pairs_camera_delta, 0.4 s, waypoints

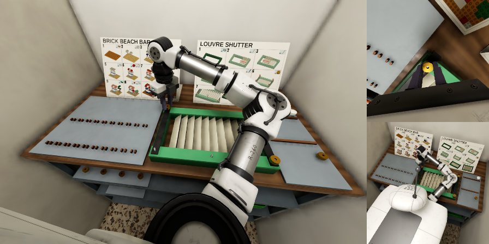R -72 -76 561, 0 70 72, 68 -53 51, 25. Base. Camera 1241, 0 -70 -72

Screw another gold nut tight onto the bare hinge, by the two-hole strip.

position x=+0 y=+0 z=+0 rotation rx=+0.0 ry=+28.5 rz=+29.3 grip=-10 | base forward=+0 left=+0 turn_left=+0.0
